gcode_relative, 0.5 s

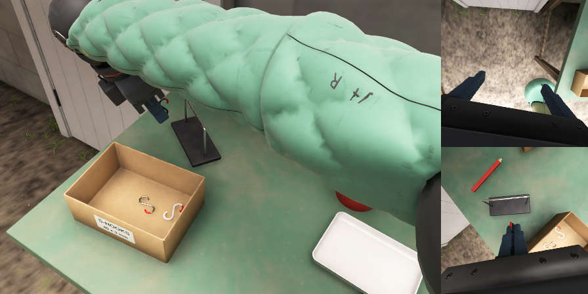R 726 232 114, 37 -14 -92, -29 -96 3, 3. L 648 607 273, 0 0 -100, 0 -100 0, 110. Camera 419 -161 545, 53 44 -72, 66 -75 3

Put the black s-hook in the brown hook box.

T1 G91 G1 X-65.3 Y-9.2 Z0.9 A3.8 B13.6 C15.2 S0.0
T2 G91 G1 X0.4 Y-0.4 Z-0.1
